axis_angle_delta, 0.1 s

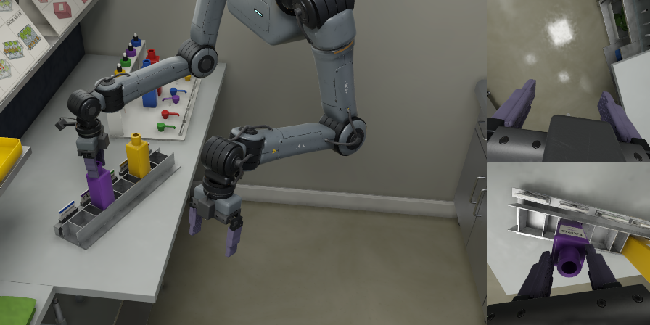R 483 -165 183, -1 0 -100, -55 -84 1, 48. L 343 351 295, 16 7 -99, 42 -91 0, 94. Base. Camera 693 1194 1183, -36 -72 -60, -90 44 1

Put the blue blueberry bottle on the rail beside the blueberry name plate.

right position: -0.1 -0.1 2.4; rotation: 0.01 -0.03 -1.00 1.8
left position: 0.0 0.0 0.0
base: 0.0 0.0 0.0
